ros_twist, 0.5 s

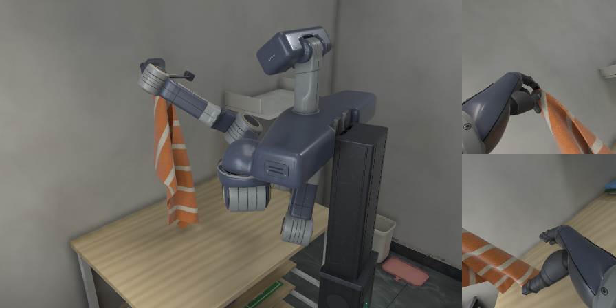R 411 -261 1033, 69 69 -19, 71 -70 3, 96, tips 15 -13 123, 21 106 124, 4 106 125, -12 107 121, -28 104 102. L 575 -49 1454, 51 -53 -68, -47 49 -74, 0, tips 20 -68 115, 20 -78 125, 5 -37 119, -13 -58 121, -28 -60 110. Base. Camera -340 880 1735, 52 -76 -39, -83 -56 -3

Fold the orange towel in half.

right_twist: {linear: {x: 0.000, y: -0.001, z: -0.003}, angular: {x: 0.05, y: 0.00, z: -0.05}}
right_gripper: {position: 0.096}
right_thumb: {thumb_x: 0.000, thumb_y: 0.000, thumb_z: 0.000}
right_index: {index_x: 0.000, index_y: 0.000, index_z: 0.000}
right_middle: {middle_x: 0.000, middle_y: 0.000, middle_z: 0.000}
right_ring: {ring_x: 0.000, ring_y: 0.000, ring_z: 0.000}
right_little: {little_x: 0.000, little_y: 0.000, little_z: 0.000}
left_twist: {linear: {x: -0.003, y: -0.010, z: 0.012}, angular: {x: -0.01, y: -0.01, z: 0.00}}
left_gripper: {position: 0.000}
left_thumb: {thumb_x: 0.000, thumb_y: 0.000, thumb_z: 0.000}
left_index: {index_x: 0.000, index_y: 0.000, index_z: 0.000}
left_middle: {middle_x: 0.000, middle_y: 0.000, middle_z: 0.000}
left_ring: {ring_x: 0.000, ring_y: 0.000, ring_z: 0.000}
left_little: {little_x: 0.000, little_y: 0.000, little_z: 0.000}
cmd_vel: {linear: {x: 0.000, y: 0.000}, angular: {z: 0.000}}
